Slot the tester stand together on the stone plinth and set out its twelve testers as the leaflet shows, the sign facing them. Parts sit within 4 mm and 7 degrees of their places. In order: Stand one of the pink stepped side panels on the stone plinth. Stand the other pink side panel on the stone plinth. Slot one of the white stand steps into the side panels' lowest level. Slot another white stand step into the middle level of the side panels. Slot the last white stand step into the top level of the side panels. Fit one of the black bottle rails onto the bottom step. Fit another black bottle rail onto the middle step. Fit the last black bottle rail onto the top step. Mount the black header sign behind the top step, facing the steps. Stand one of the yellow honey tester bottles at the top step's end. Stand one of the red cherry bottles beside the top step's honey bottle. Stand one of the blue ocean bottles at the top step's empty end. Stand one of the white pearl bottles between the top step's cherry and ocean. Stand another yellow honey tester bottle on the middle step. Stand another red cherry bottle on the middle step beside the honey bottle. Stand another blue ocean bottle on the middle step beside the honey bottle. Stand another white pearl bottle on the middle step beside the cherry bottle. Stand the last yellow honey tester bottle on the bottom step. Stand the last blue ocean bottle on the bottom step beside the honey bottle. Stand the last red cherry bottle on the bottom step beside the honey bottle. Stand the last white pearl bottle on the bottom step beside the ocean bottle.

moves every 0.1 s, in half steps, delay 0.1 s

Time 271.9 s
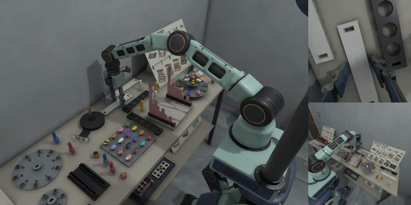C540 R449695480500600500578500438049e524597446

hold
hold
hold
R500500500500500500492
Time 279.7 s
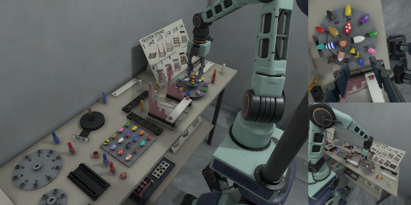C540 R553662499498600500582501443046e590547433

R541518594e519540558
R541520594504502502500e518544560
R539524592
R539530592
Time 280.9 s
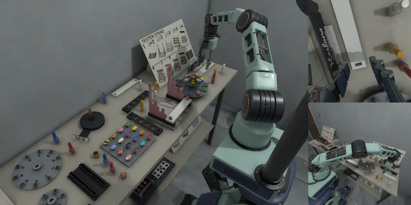C540 R576684556495600501580505441046e595592471

R507518531
R505506515
R502502504
hold
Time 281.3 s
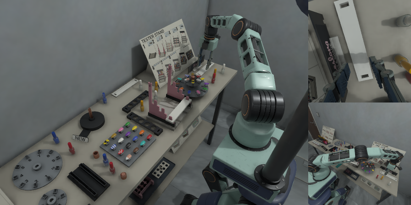C540 R577687560496600503580505440046e594597473

hold
R502512500
R504524500
R502528500
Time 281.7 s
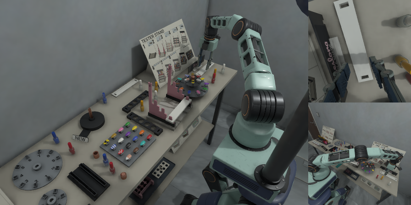C540 R577689560496600503580505440046e594598473

R500522502502500498500
R498518502
R500516502
R500514500
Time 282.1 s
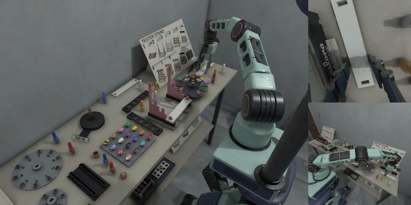C540 R577693560497600504580505440046e594600474

R500512500
R500508500
hold
hold
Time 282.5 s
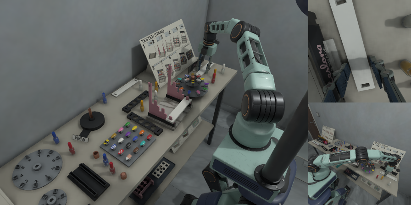C540 R577695560497600504580505440046e594600474

R500500500500500500485
hold
hold
hold
hold
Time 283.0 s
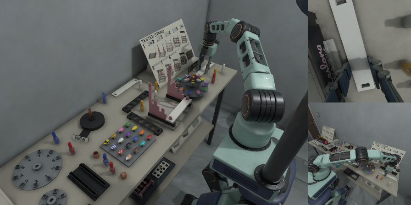C540 R577695560497600504580505440039e594600474

R500500500500500500492
R500492500
R500482500
R500470500
R500460500
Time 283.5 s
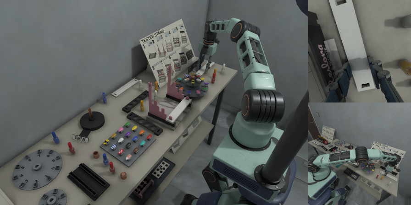C540 R577694560497600504580505440038e594600474

R500460500
R500470500
R500484500
R500492500
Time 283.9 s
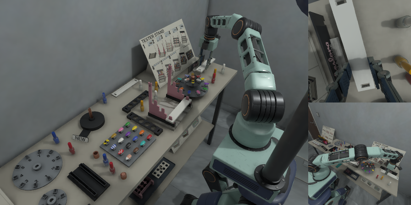C540 R577686560497600504580505440038e594596473

hold
hold
hold
R493488487
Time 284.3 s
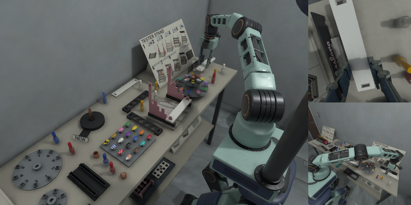C540 R577685560497600504580505440038e594595473

R487472471
R479452450
R472440435e512414455
R465436424
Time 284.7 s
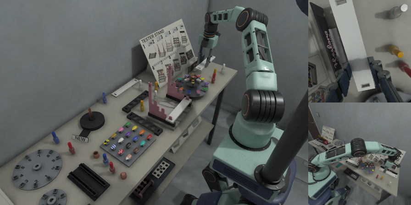C540 R574678552497600505580505440038e595585468

R463440420
R460448418
R456454413496498500500
R454464409
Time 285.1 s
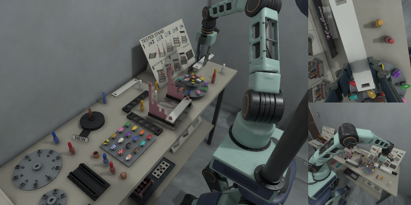C540 R566666534497600505580506440038e595566455

R452474409
R453484407498498500500e489452447
R449490407e489458449
R450494409498498500500
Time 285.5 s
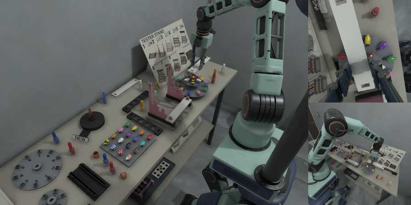C540 R554661512497600504581505441038e591551439

R448494409496498500500
R449496407496498498500
R448498409
R446500410498498500500
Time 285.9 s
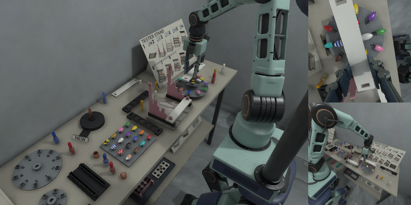C540 R543660492498600503582503442038e586544428

R444502410498498500500e484482462
R442506412498498498500
R442510416498498498500
R438516416498496500500
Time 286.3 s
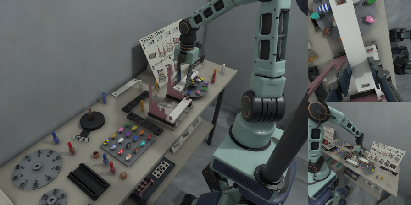C540 R532661475499600502582502443038e583541422

R438518418496496500500
R443516428
R449516441498498500500
R464514456
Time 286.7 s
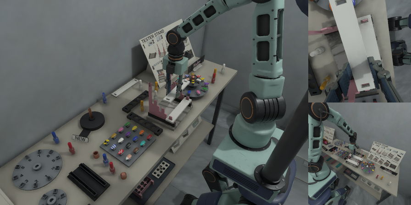C540 R518665457500600501584500445038e576541419

R479508472
R489502487
hold
hold
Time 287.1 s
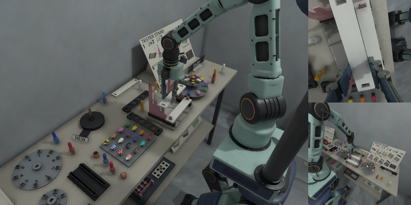C540 R515667453500600500584501446038e574541419

hold
R502506500500500498500e501504510
R502514498502500498500
R502518498
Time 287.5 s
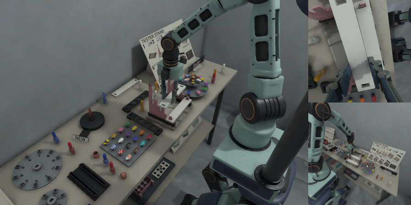C540 R515668453500600501584500446038e574541420

R502516498
R500516500
R498520502
R498526502
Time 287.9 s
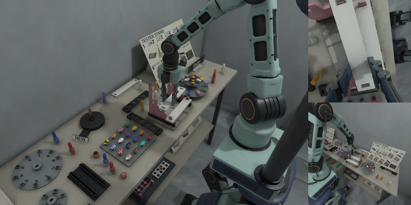C540 R515672453500600501584500446038e572543422

R500528500
R500522500
R500514500
R500508500
